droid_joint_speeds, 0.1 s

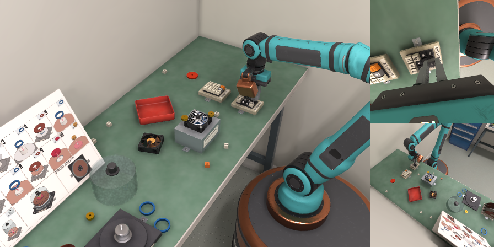R joints 5 -27 133 -1 78 -104, 353 -31 860, -7 -1 -100, -99 -16 7, 16. Base. Camera -305 1113 1817, 51 -57 -65, -75 -67 -1

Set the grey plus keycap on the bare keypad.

[0.00, 0.01, 0.02, 0.00, -0.02, 0.00, 0.90, 0.000, 0.000, 0.00]
